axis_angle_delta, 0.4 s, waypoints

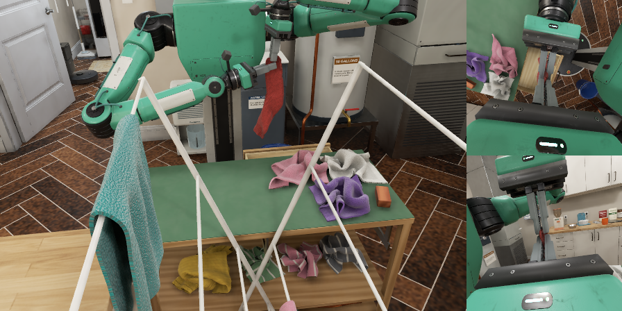R 309 154 1130, -17 96 21, 98 17 0, 4. L 309 157 1158, 2 -14 -99, -99 -16 0, 3. Base. Camera 1498 -81 1531, -85 7 -53, 10 99 -4

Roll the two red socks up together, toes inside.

right position: 0.0 0.0 0.0; rotation: 0.35 -0.44 0.83 0.1; gripper: 0.0
left position: 0.0 0.0 0.3; rotation: 0.97 0.23 0.00 0.5; gripper: 2.2
base: 0.0 0.0 0.0
